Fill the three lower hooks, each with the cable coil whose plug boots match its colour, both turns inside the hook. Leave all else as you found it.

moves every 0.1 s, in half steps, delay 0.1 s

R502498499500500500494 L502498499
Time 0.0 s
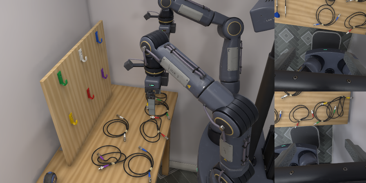C537 R525655527500600500524500597110e596629518 L507656426500600500524500597110e557626374

R499504494 L500500496501502502500
R492512488500502500488 L499502489503502505500
R483522479 L495502480505506511500
R473536468500504500494 L490504469505510515500
R464550458500506500500 L487506460508512521500
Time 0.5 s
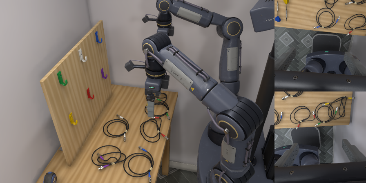C537 R521661523500600500525500597093e594629518 L505656423493600503528499596110e560627369

R455560449500508500494 L483508452511514526500
R450566444501508502500 L482506449511516528500
R449568445501508502494 L481506447511516528500
R449566445498508501500 L482506449512516530500
R446568444498508501494 L483506448512516530500
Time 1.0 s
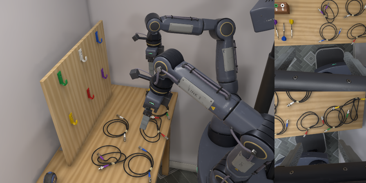C537 R508678509500600500533500595081e584631519 L499659410470594516542498591110e574631354

R448570443501508502500 L485506452511516526500
R449570445501508502494 L487504460509514522500
R449568445498508501500 L490502469507510519500
R449568445498508501494 L495500480504506513500
R449566447501508502500 L499500489
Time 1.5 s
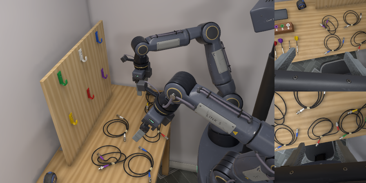C537 R493697494501600500540500592063e567635517 L496660400455585527552500585110e585636345

R449566447501508502495
R449568445498508501500 L502500499500500500500
R449570445498508501494 L503498501
R449568445499508503500
R449566445501508502500
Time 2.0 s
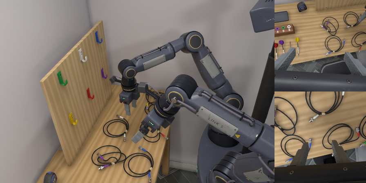C537 R478716479500600500547500588052e549643510 L495660400455585528552500585110e585637345

R450566449501508502500
R452568452498506501500e439550470
R456570455498504501500e443552470
R460568459501504502500e450550466
R466564463
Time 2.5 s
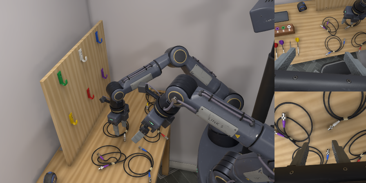C537 R465735467500600500551499586052e533656500 L495660399455585528552500585110e585637345

R474556470
R481540480498500501500
R489526487
R496514495
R499504498
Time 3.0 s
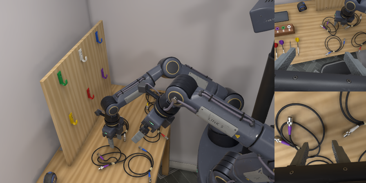C537 R460745461500600500552500586052e527663496 L495660399455585528552500585110e585637345

hold
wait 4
R504496503 L505498502
hold
hold
L504498503
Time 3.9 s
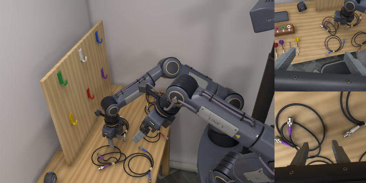C537 R460745462500600500552500586052e527663496 L496660400455585528552500585110e585637345

hold
R503502501
R503510501
R503522501
R501540502
R500550500
R502548499
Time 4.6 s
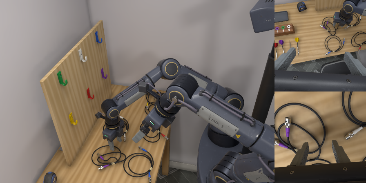C537 R460751462500600500552500586052e525666495 L496660400455585528552500585110e585637345

R502538499
R503524501
R503514501
R501506502
R501506502500500500460
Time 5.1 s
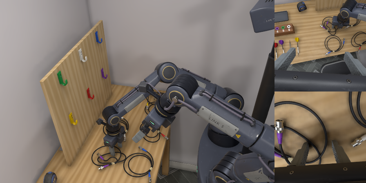C537 R460758461500600500552500586052e523668495 L496660400455585528552500585110e585637345

R501506502500500500460
R501506502500500500460
hold
R503506501500500500460
R504506503500500500490
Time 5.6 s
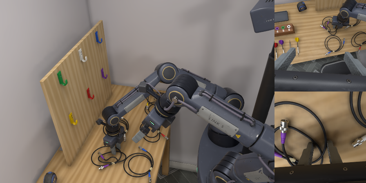C537 R460758461500600500552500586017e523669495 L496660400455585528552500585110e585637345

R504506503500500500492
R504506503500500500494
R505506502500500500494
R507506505500500500490
R507506505500500500490
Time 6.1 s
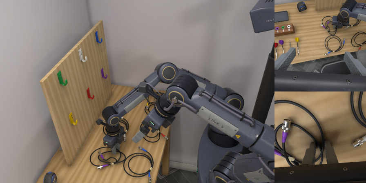C537 R460758461500600500552500585009e524668495 L496660400455585528552500585110e585637345

R503506501500500500495
R503506501502500499495
R503506501500500500495
hold
hold
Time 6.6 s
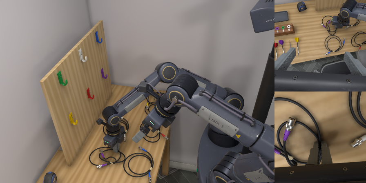C537 R460758461499600500552500585005e524668495 L496660400455585528552500585110e585637345

hold
hold
R503506501500500500490
hold
hold
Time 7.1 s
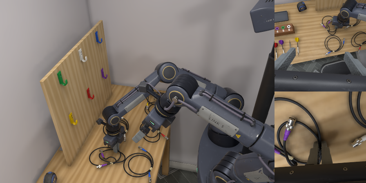C537 R460758461500600500552500585004e524668495 L496660400455585528552500585110e585637345

R503506501
R503504501
R503496501
R504484503502498499500
R504464503504494500500
R503446505508490503500
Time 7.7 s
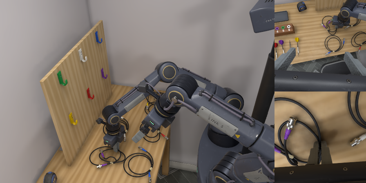C537 R460755462500600501550499586004e525667495 L496660400455585528552500585110e585637345

R503434510511484504500
R503426514514480506500
R501422515520476508500e522464494
R503422516521472507500e523466493
R502426517521472507500
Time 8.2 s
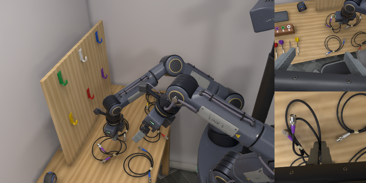C537 R460736465493599515533488594004e530657493 L496660400455585528552500585110e585637345

R502420517522470509500
R502420517522472509500
R500420518522472509500
R500422518521472507500
R501424520521472507500
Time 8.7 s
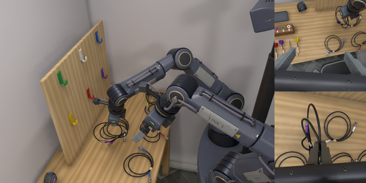C537 R460716469479593530509471595004e539648491 L496660400455585528552500585110e585637345

R501430524522472509500
R501440533522472509500
R502452546522470509500
R501466557520472510500
R501474566520472510500
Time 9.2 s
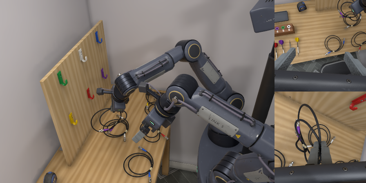C537 R460701479462583540487452587004e548640495 L496660400455585528552500585110e585637345

R502480568520472510500
R501482571522472509500e540482545
R501482571522472509500
R500482569520472508500
R502482568520472508500
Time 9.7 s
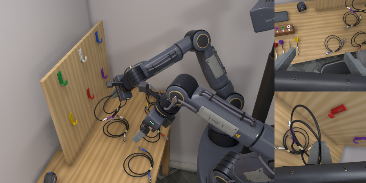C537 R460697498445572543470435570004e560635506 L496660400455585528552500585110e585637345

R503480570522472509500
R503480570522472509500
R502482568520472510500
R502482568520470510500
R501482566520472510500
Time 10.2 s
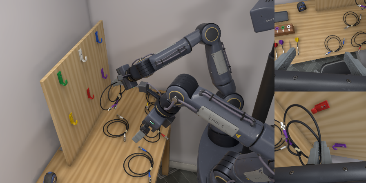C537 R460692516429558539460421546004e572632514 L496660400455585528552500585110e585637345

R499484567520472510500
R499494565520474508500
R497504566517478507500
R492518566515480508500
R491528564514482506500
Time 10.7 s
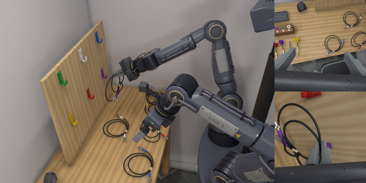C537 R458692534417547530459412522004e578632519 L496660400455585528552500585110e585637345

R491534555511486504500
R492528544508488503500
R494518529506492504500
R498510519504496503500
hold
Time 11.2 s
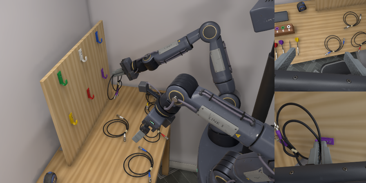C537 R456699544413543525459410512004e576636526 L496660400455585528552500585110e585637345

hold
hold
hold
hold
hold
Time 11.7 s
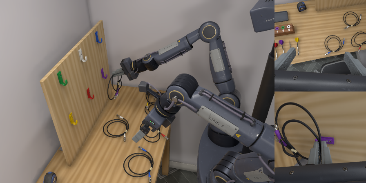C537 R456699545413543526459410512004e576636526 L496660400455585528552500585110e585637345

hold
R499498498
hold
R502498499
hold
hold
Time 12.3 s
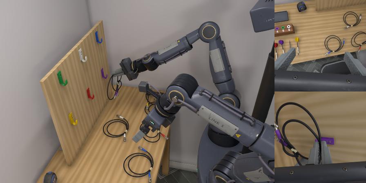C537 R456699544413543526459410512004e575636526 L496660400455585528552500585110e585637345

hold
hold
hold
R500498500
R492498502501498502500
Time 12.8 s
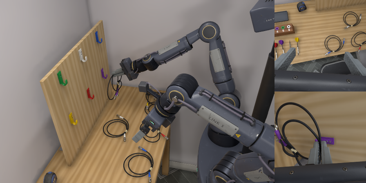C537 R456699544413543526459410512004e575636526 L496660400455585528552500585110e585637345

R482498504
R468496511
R454496516
R448498517
R452502515
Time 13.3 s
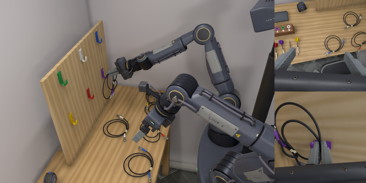C537 R446700548413543525459410512004e567639525 L496660400455585528552500585110e585637345

R465512510
R483522506
R495530504
R501530502
R502522499501500502500
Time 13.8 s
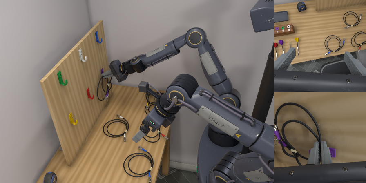C537 R441706550413542525459409511004e561645530 L496660400455585528552500585110e585637345

R504514498
hold
hold
R502498499
hold
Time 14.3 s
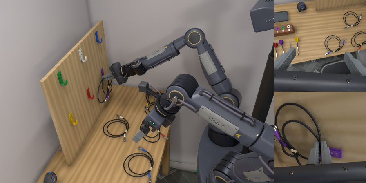C537 R441708549413542525460409511004e561646533 L496660400455585528552500585110e585637345

hold
hold
hold
hold
R502498499500500500518
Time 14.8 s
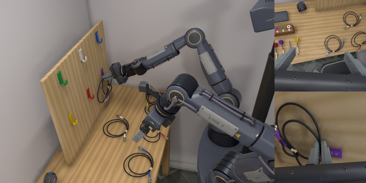C537 R441708549413542525460409511004e561646533 L496660400455585528552500585110e585637345

hold
hold
hold
hold
hold
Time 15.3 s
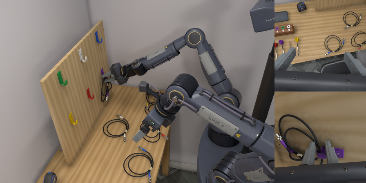C537 R442709549413543525459410511022e561646533 L496660400455585528552500585110e585637345

hold
hold
R504492498
R512490497
R530494492
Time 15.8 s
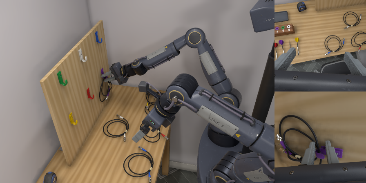C537 R442708549413542525460409511022e562646533 L496660400455585528552500585110e585637345

R548494488
R565492486497504499500
R573492486495506498500
R572496492491512495500
R563504501488518493503
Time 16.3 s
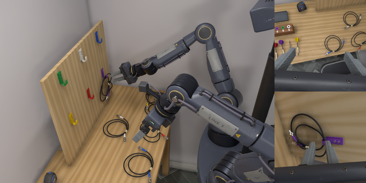C537 R458706546415544528459410516022e575640532 L496660400455585528552500585110e585637345

R554512509485526492500
R544516516482528491500
R540516518480530490500
R540516518479530488500
R541518516479532488500
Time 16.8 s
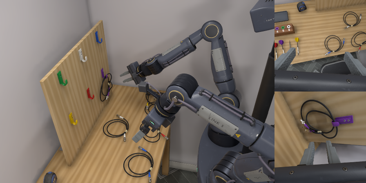C537 R470711550428557539459419542025e579635526 L496660400455585528552500585110e585637345

R541516516480532490500
R540516518480530490500
R540516518480530490503
R541518516481530489500
R543518515480530487500
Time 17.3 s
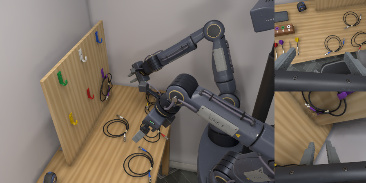C537 R481715554446571546468433567025e580634525 L496660400455585528552500585110e585637345

R541516516479532488500
R541514516480532490500
R542516513480530490500
R540516514480530490500
R540516514480530490500
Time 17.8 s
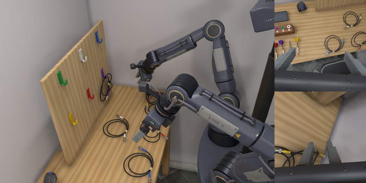C537 R491720558466584543484450585028e580635526 L496660400455585528552500585110e585637345

R542516513480530490503
R541514511481530489500
R541516511481532489500
R541516511480532490500
R542514513480530490500
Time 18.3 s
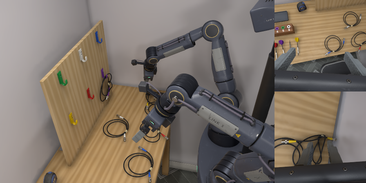C537 R502725561486593533506467594031e580636528 L496660400455585528552500585110e585637345

R542514513479530488500
R538514510480530490500
R541520511482528491500
R541524511485524492500
R545536514488520493500
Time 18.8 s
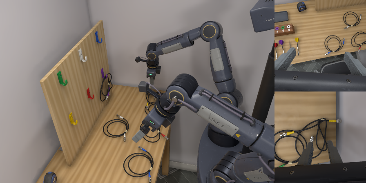C537 R513730564501598518529483594031e579638531 L496660400455585528552500585110e585637345

R544548516491514495500
R541554516495506498500
R536550514
R527538509
R516524506
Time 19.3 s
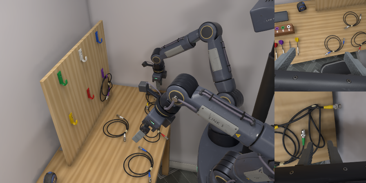C537 R522743568504599513535486593031e579640535 L496660400455585528552500585110e585637345

R510510502
hold
R502498499
hold
R502500499
R501508502
R501518502
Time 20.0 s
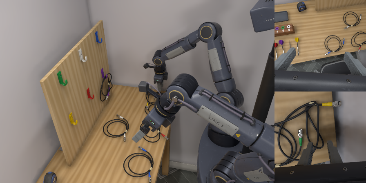C537 R523745568504599513535486593031e578641535 L496660400455585528552500585110e585637345

R502534504
R502546504499500498500
R503546505
R502538504
R504524503
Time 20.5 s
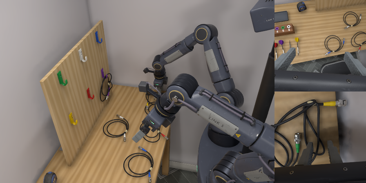C537 R523755570505599512535486593031e574645539 L496660400455585528552500585110e585637345

R504512500
R503504501
R502502499
hold
R502502499502500499469
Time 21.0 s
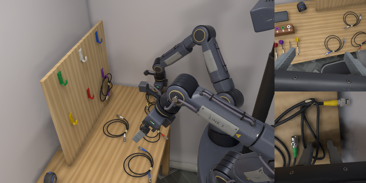C537 R523758570505599513535487593031e573646540 L496660400455585528552500585110e585637345

hold
hold
hold
hold
hold
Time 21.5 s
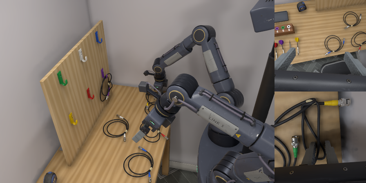C537 R523758570505599513534486593006e573646539 L496660400455585528552500585110e585637345

hold
hold
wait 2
R501492497
R500482496
R498466492501500502500
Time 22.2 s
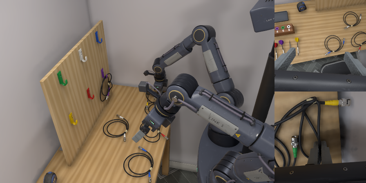C537 R523756570505599513535486593004e573645539 L496660400455585528552500585110e585637345

R497452488502496504500
R492436484504492505500
R489426481509490505500
R486420480512486505500
R482418477514482506500
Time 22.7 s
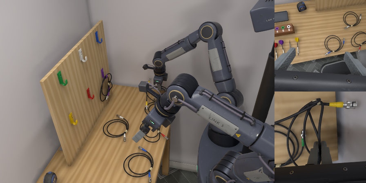C537 R520740566500598519528481594004e581638531 L496660400455585528552500585110e585637345

R479418475515478508500
R475420472518476509500
R473418468520474510500
R474422466519474511500
R473430468518474509500
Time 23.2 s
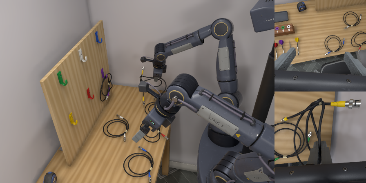C537 R514718558486593534509467594004e591631522 L496660400455585528552500585110e585637345

R478440473515478508500
R486458480512486505500
R491472487506490504500
R496486495
R499494498501498502500
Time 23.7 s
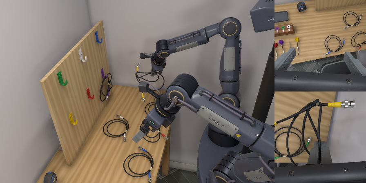C537 R509708553478589540498459591004e596630520 L496660400455585528552500585110e585637345

hold
hold
hold
hold
hold
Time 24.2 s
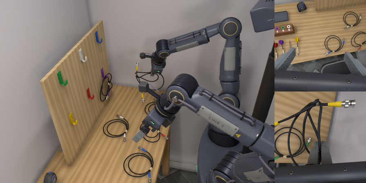C537 R509708553477589540498458591004e596630519 L496660400455585528552500585110e585637345

hold
R496498493503498501500
R488496484506494504500
R476492469510486506500
R465488455512480507500
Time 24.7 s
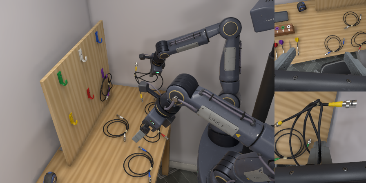C537 R507708550473587542494455589004e595630519 L496660400455585528552500585110e585637345

R453484441518476509500
R446482435520474510500
R444482432520472510500
R444484432520472513500
R445482429520470513500
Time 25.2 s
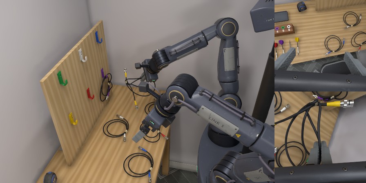C537 R492704533455575548479438576004e589630519 L496660400455585528552500585110e585637345

R445482429521470512500e463506502
R444482427521470512500
R442482428521472512500
R443480425521470512500
R445480429521470512500
